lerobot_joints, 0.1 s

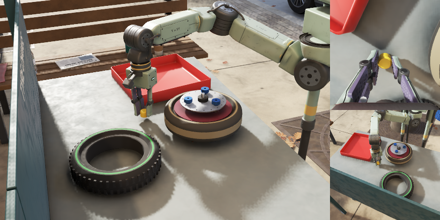R joints 57 110 -91 84 -69 91 -13, 772 -133 916, -1 0 -100, -64 76 0, 26. Torso joints 599. Camera 1036 962 1547, -25 -83 -49, -95 31 -4
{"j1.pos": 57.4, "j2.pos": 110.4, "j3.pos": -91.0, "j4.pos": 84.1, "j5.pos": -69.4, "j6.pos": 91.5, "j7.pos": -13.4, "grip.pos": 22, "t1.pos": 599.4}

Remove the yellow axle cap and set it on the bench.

{"j1.pos": 57.6, "j2.pos": 109.5, "j3.pos": -91.6, "j4.pos": 85.1, "j5.pos": -70.3, "j6.pos": 90.3, "j7.pos": -13.2, "grip.pos": 1, "t1.pos": 599.5}
